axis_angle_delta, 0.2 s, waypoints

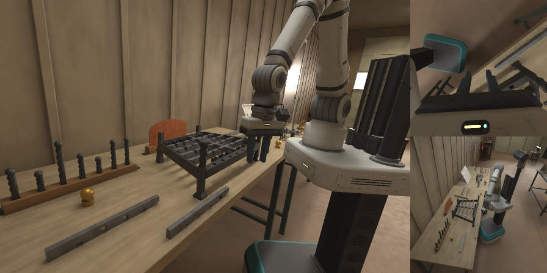R 386 229 133, 0 -1 -100, 95 31 0, 34. Base. Camera 547 759 329, -1 -97 -26, -100 -1 7

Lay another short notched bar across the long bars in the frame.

position: -2.3 4.8 -0.9; rotation: 0.07 0.01 -1.00 6.5
base: 0.0 0.0 0.0
